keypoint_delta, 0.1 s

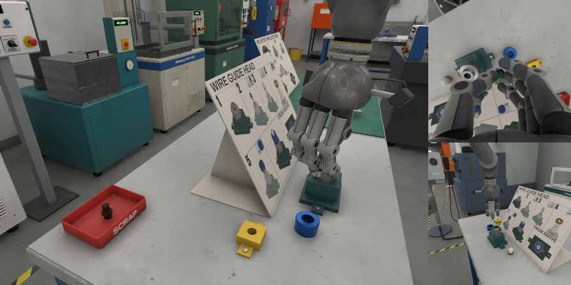R 199 250 427, -7 100 -5, -78 -8 -62, 9, tips 0 -15 175, 30 6 177, 0 17 179, -30 6 177. Base. Camera 1236, 0 46 89, 100 0 0

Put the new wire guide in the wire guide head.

R530494534495499494509501505t500505498i500501500m500492498r500501500 B500500500
